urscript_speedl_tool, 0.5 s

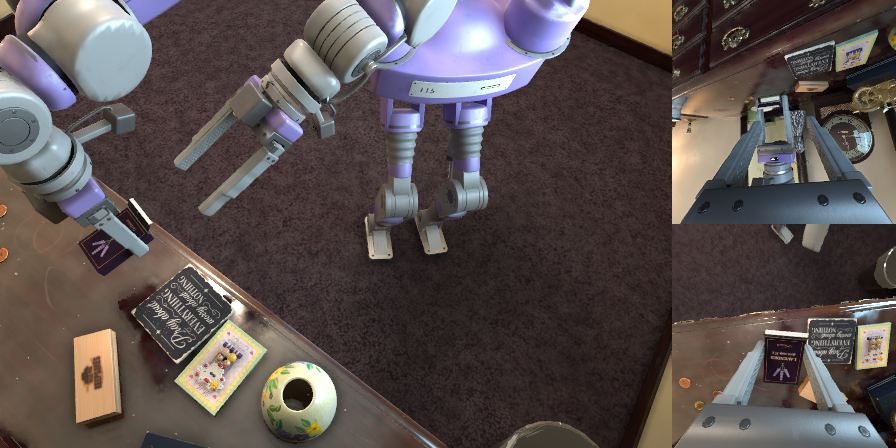R -254 527 278, 9 99 6, 66 -1 -75, 54. L -149 456 309, -72 53 -45, 52 -1 -85, 66. Camera 616, 3 87 49, 100 -4 0

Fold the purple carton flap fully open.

speedl(in_tool([-0.017, -0.020, 0.085, 0.04, -0.19, -0.46]), a=5) # right
rq_move(96) # right
speedl(in_tool([0.001, 0.040, -0.067, 0.00, 0.00, 0.00]), a=5) # left
rq_move(44) # left
